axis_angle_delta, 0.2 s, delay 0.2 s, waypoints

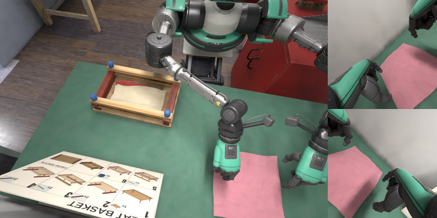R 713 11 913, -2 0 -100, 99 10 -2, 46, tips 15 5 125, 15 89 126, 6 44 74, -10 40 66, -21 39 60. L 720 213 919, 0 1 -100, -97 24 0, 46, tips 15 -5 124, 15 -88 126, 6 -44 74, -10 -40 66, -21 -39 59. Base. Camera 845 -183 1511, -48 -4 -88, -10 100 1

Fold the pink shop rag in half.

right position: 2.1 1.0 -1.5; rotation: 0.22 -0.95 -0.21 0.4; gripper: 4.6; thumb: 0.0 0.0 0.0; index: 0.0 0.0 0.0; middle: 0.0 0.0 0.0; ring: 0.0 0.0 0.0; little: 0.0 0.0 0.0
left position: 2.1 0.9 -1.6; rotation: 0.02 -0.08 -1.00 3.9; gripper: 4.6; thumb: 0.0 0.0 0.0; index: 0.0 0.0 0.0; middle: 0.0 0.0 -0.1; ring: 0.0 0.0 -0.1; little: 0.0 0.0 0.0
base: 0.0 -0.1 0.0
